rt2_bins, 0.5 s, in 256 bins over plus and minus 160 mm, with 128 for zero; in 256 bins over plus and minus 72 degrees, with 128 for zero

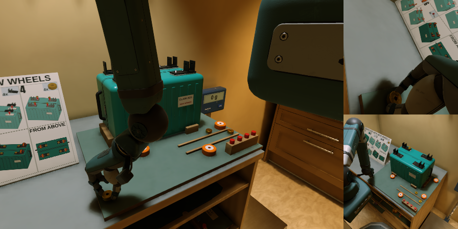R 425 223 31, 2 -2 -100, 85 52 0, 10, tips 15 28 124, 16 62 125, 6 44 66. Base. Camera 57 334 399, 69 -60 -41, -65 -76 1

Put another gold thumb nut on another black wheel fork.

0 135 113 175 128 128 123 255 128 128 128 128 128 128 128 129 127 128 128 128
